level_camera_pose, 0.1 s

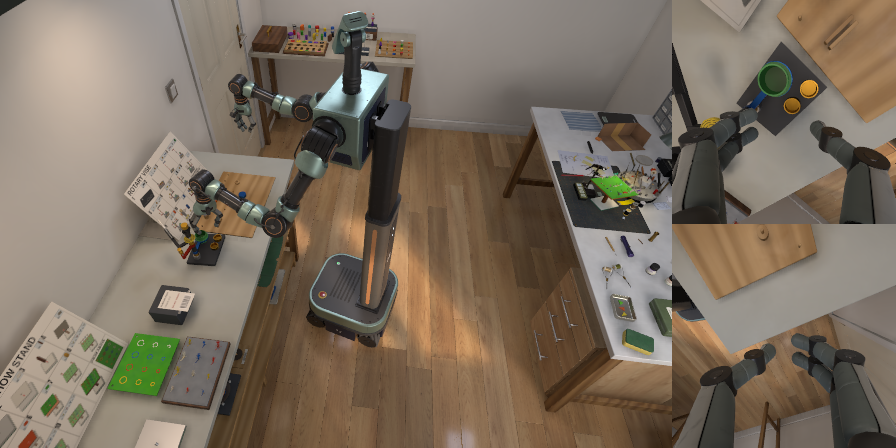R -434 1174 1654, 0 100 0, -88 0 48, 17, tips 0 -18 146, 12 16 147, -12 16 147. L -522 1240 1077, -14 99 -7, 82 15 55, 58, tips 0 38 145, 12 -37 147, -12 -37 147. Base. Camera 1384, 0 75 66, 100 0 0
R391793664500600500412500548017t500500500i500500500m500500500 L369810519486599493582515555058t500500500i500500500m500500500 B500500500

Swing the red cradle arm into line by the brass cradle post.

R392793663500600500412500548018i500501500m500501500 L376807508487599494581514557059i500499500m500499500
